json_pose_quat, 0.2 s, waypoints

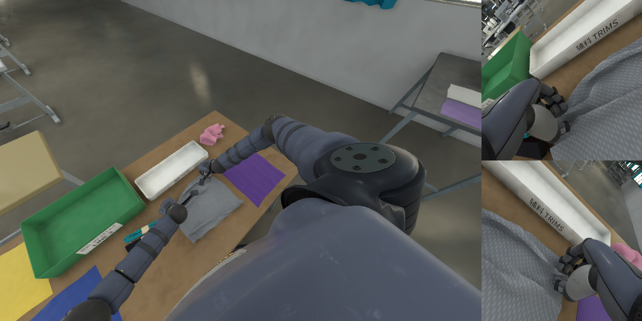R 555 -175 13, 3 1 -100, 97 23 3, 13, tips 16 36 122, 21 62 124, 4 66 124, -13 62 122, -27 64 110. L 490 39 14, 3 1 -100, -97 -25 -3, 15, tips 16 -33 122, 21 -62 124, 4 -64 124, -13 -61 121, -28 -63 109. Base. Head -40 56. Camera 104 -45 800, 43 -36 -83, -64 -77 0
{"right": {"position": [0.555, -0.175, 0.013], "rotation": [0.008, 0.619, 0.785, 0.011], "gripper": 0.013, "thumb": [0.016, 0.036, 0.122], "index": [0.021, 0.062, 0.124], "middle": [0.004, 0.066, 0.124], "ring": [-0.013, 0.062, 0.122], "little": [-0.027, 0.064, 0.110]}, "left": {"position": [0.490, 0.039, 0.014], "rotation": [0.011, -0.790, 0.613, -0.010], "gripper": 0.015, "thumb": [0.016, -0.033, 0.122], "index": [0.021, -0.062, 0.124], "middle": [0.004, -0.064, 0.124], "ring": [-0.013, -0.061, 0.121], "little": [-0.028, -0.063, 0.109]}, "base": [0.000, 0.000, 0.000], "head": [-0.695, 0.976]}

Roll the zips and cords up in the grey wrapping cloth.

{"right": {"position": [0.554, -0.176, 0.010], "rotation": [0.006, 0.619, 0.785, 0.009], "gripper": 0.021, "thumb": [0.015, 0.029, 0.124], "index": [0.021, 0.066, 0.125], "ring": [-0.013, 0.066, 0.122], "little": [-0.027, 0.068, 0.110]}, "left": {"position": [0.490, 0.039, 0.011], "rotation": [0.010, -0.790, 0.612, -0.008], "gripper": 0.017, "thumb": [0.016, -0.031, 0.123], "index": [0.021, -0.063, 0.125], "ring": [-0.013, -0.060, 0.121]}}
